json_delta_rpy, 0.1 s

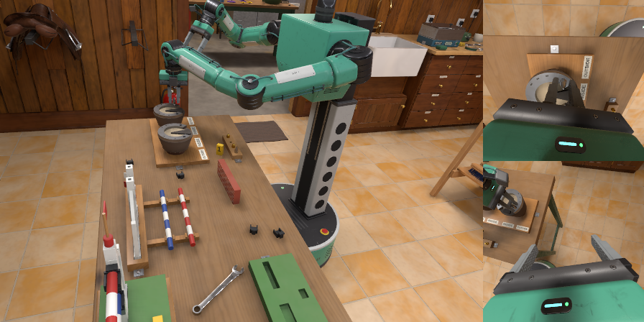R 456 -414 266, 56 12 -82, 20 -98 0, 110. L 626 -170 121, 0 0 -100, -94 35 0, 21. Base. Camera 1030 1105 698, -43 -72 -55, -88 46 9

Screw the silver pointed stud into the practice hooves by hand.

{"left": {"position": {"x": 0.4, "y": 0.0, "z": 0.6}, "grip": 0.00}}
